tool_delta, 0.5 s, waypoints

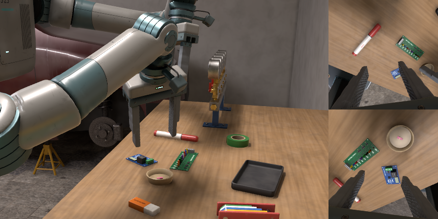R -19 278 822, -1 91 40, -91 16 -38, 80. L 26 196 995, -11 97 -20, 47 -13 -87, 66. Camera 1202, 0 25 97, 100 -1 0

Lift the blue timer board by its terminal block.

R500502530467500464500 L497495517521495534500
